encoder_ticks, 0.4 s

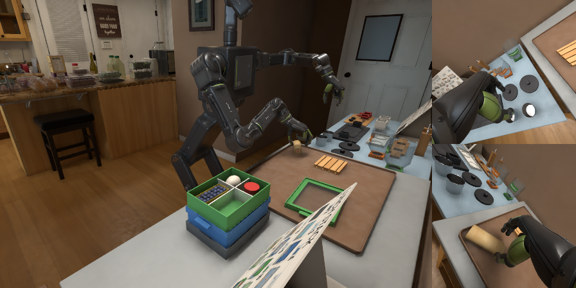R joints 35 9 -76 112 -2 -87 60, 373 94 56, 13 5 -99, 93 34 14, 51, tips 15 16 124, 23 82 125, 6 81 125, -10 40 65, -21 39 59. L joints 92 81 -91 118 69 -64 42, 449 352 216, -6 -1 -100, -100 1 6, 29, tips 15 -16 124, 15 -77 125, 6 -44 74, -10 -40 66, -22 -39 60. Torso joints 455. Base. Camera 632 -1009 512, -51 76 -40, 83 56 0
2443,2149,1189,3321,2022,1055,2734,51,15,16,124,23,82,125,6,81,125,-10,40,65,-21,39,59,3096,2969,1010,3396,2834,1319,2527,29,15,-16,124,15,-77,125,6,-44,74,-10,-40,66,-22,-39,60,455,0,0,2048

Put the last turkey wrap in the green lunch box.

2420,2156,1174,3282,1995,1107,2747,54,15,12,124,23,80,125,6,81,126,-10,41,66,-21,39,60,3096,2969,1010,3396,2834,1319,2527,29,15,-16,124,15,-76,125,6,-44,74,-10,-40,66,-21,-39,59,455,0,0,2048
